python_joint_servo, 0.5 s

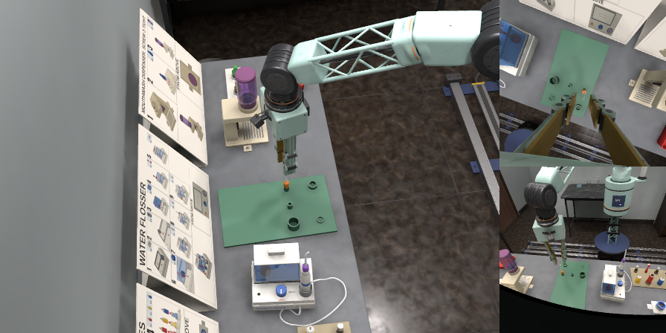R joints 21 67 50 1 64 -34, 1017 -365 149, -1 2 -100, 23 -97 -2, 35. Torso joints 216. Camera 1123 668 1546, 0 -59 -81, -99 9 -6
arm.servo_j([0.359, 1.169, 0.866, 0.018, 1.120, -0.595])
arm.gripper.move(0.035)
torso.move(0.216)

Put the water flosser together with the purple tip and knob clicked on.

arm.servo_j([0.358, 1.171, 0.880, 0.004, 1.091, -0.576])
